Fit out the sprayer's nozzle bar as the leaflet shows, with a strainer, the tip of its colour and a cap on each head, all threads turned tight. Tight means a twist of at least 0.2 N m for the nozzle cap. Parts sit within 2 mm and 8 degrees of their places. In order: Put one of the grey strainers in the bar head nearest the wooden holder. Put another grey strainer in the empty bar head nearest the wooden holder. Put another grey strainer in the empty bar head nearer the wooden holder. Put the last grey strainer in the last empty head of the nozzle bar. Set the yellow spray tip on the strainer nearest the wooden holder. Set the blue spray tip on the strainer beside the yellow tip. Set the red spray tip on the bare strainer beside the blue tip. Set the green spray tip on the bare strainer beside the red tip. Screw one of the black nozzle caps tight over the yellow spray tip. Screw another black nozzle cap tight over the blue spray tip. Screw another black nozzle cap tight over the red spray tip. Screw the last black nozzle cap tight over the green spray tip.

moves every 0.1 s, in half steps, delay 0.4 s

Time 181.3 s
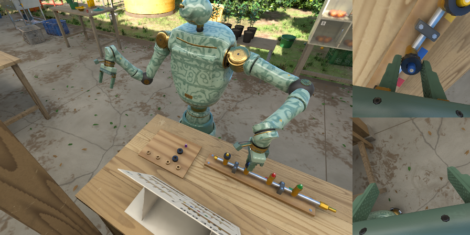C542 R381664515471588462420500561110e447667543 L583674364500600500521500598032e634607414

L500498503500514500500
hold
hold
L500498503500502500514
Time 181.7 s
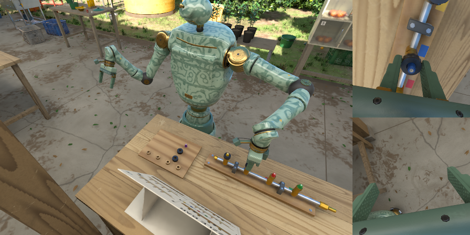C542 R381664515471588462420500561110e447667543 L583674364500600500543500590030e634607414

hold
hold
hold
L501496499
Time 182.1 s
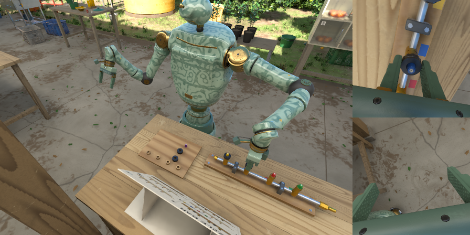C542 R381664515471588462420500561110e447667543 L583674364500600500548500588030e634607414

L500480500500492500500
L497460503500484500500
L475448514500474500500
L448448524500466500500
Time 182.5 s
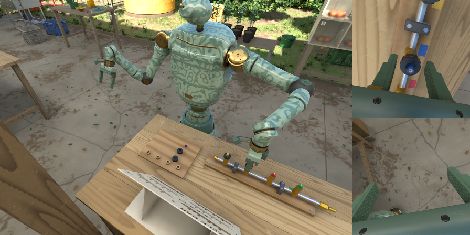C542 R381664515471588462420500561110e447667543 L583674364500600500549500587044e634607414

L425466533500464500500
L412486540501462499500e456518468
L405496544503462500500e452518466
L403498544501462501500
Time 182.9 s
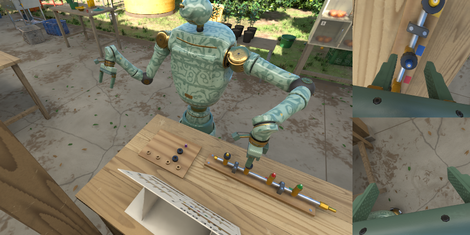C542 R381664515471588462420500561110e447667543 L579666366500600500535500594044e634605414

L404500546500462500500
L404498546500462500500
L405500544500462503500
L405504544500462503500
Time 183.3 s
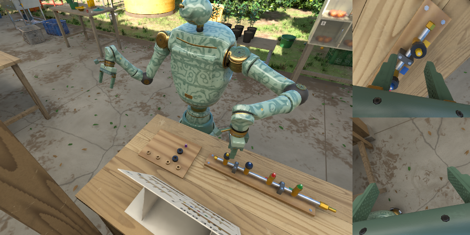C542 R381664515471588462420500561110e447667543 L560662374500600500508500600044e626609407

L407516543500462500500
L410528540500462500500
L417544538501462501500
L424558537501462501500
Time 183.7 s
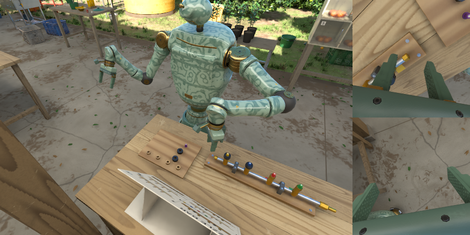C542 R381664515471588462420500561110e447667543 L539663384500600500480500598044e611613400

L431564533500462503500
L441562529500464503500
L456550521499470501500
L470534513499478501500
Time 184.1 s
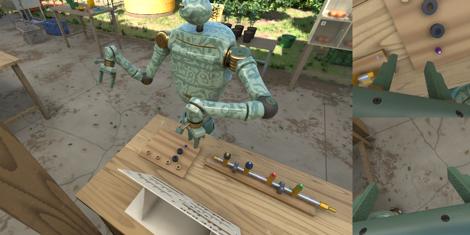C542 R381664515471588462420500561110e447667543 L520670392501600501454500589044e593617396

L486518509
L497506503501496501500
hold
hold
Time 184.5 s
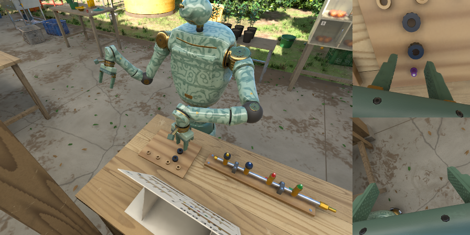C542 R381664515471588462420500561110e447667543 L508682397500600500434500575044e581624397

L500514500
L500530500
L500538500
L500538500
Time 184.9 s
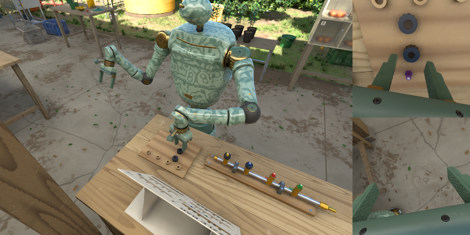C542 R381664515471588462420500561110e447667543 L507684398500600501431499573044e579625397

L500528500
L500518500
hold
L501502501
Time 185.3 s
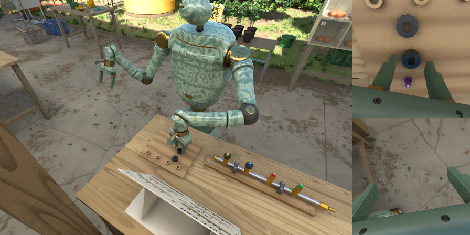C542 R381664515471588462420500561110e447667543 L507690398500600501431499573044e579628398

hold
L501498501500500500481
hold
hold
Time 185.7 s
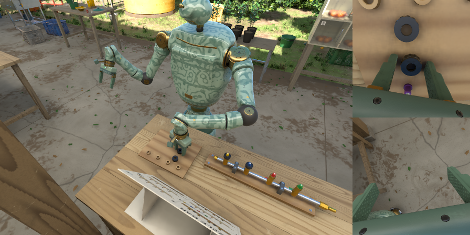C542 R381664515471588462420500561110e447667543 L507694398500600501431499573044e578630399

L500500500
hold
L500500500500500500493
L500500500500500500504
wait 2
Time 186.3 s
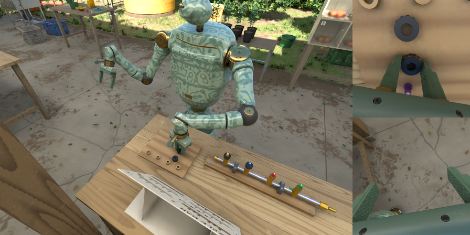C542 R381664515471588462420500561110e447667543 L507694398500600501431499573031e578630399

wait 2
L501480501500492500500
L503458500500484500500
L514434494500474500500
L527418487500466500500
L547414479500462500500
L565418469501462499500
L579432460501462499500
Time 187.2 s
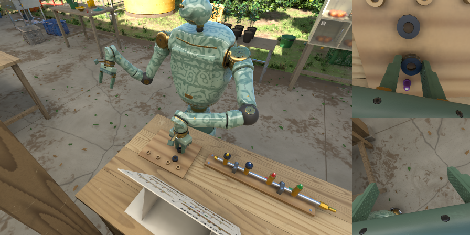C542 R381664515471588462420500561110e447667543 L507690397500600500427500569031e579628398

L588446457501462499500
L593464454501464499500
L599478452499464499500
L600490450499462499500
